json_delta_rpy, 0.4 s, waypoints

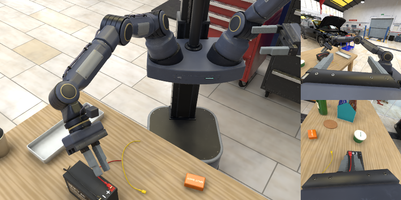R 774 -330 137, 61 48 -64, 77 -55 32, 18. L 453 122 353, -4 -100 -7, -100 4 0, 110. Camera 1191 -189 779, -74 -2 -68, -3 100 0

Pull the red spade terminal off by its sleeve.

{"right": {"position": {"x": 24.0, "y": 23.1, "z": -24.6}, "rotation": {"roll": 0.5, "pitch": 0.4, "yaw": 0.1}}, "left": {"position": {"x": -0.1, "y": 0.0, "z": 0.0}, "rotation": {"roll": 0.0, "pitch": -0.1, "yaw": 0.0}}}
